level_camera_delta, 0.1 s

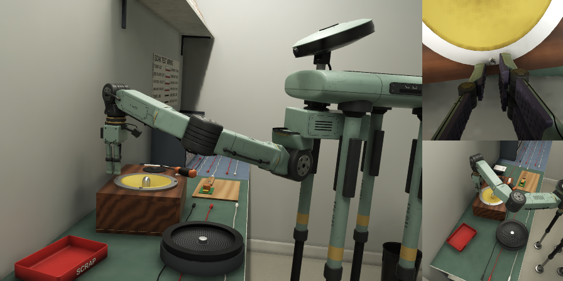R -299 293 1155, 1 100 0, -14 0 -99, 16. Base. Camera 462, 1 15 99, 100 -7 0

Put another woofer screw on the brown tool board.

R500514499500500500500 B500500500
